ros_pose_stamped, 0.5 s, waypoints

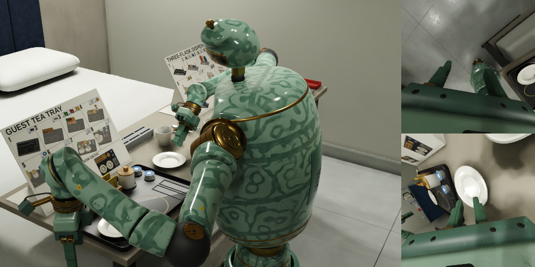R 392 -272 70, 16 69 -71, -15 -69 -71, 22. L 328 532 198, 0 0 -100, 38 -93 0, 70. Base. Camera -199 1261 903, 28 -85 -44, -95 -31 0
right_pose: {position: {x: 0.3921, y: -0.2723, z: 0.0698}, orientation: {x: -0.919, y: 0.100, z: -0.045, w: 0.379}}
right_gripper: {position: 0.0219}
left_pose: {position: {x: 0.3285, y: 0.5315, z: 0.1976}, orientation: {x: 0.981, y: 0.192, z: 0.000, w: 0.002}}
left_gripper: {position: 0.0699}
base: {forward: 0.0000, left: 0.0000, turn_left: 0.000}

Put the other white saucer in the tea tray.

right_pose: {position: {x: 0.3910, y: -0.3001, z: 0.0558}, orientation: {x: -0.919, y: 0.104, z: -0.045, w: 0.378}}
left_pose: {position: {x: 0.3291, y: 0.5315, z: 0.1977}, orientation: {x: 0.981, y: 0.192, z: 0.004, w: -0.004}}
base: {forward: 0.0000, left: -0.0002, turn_left: -0.001}
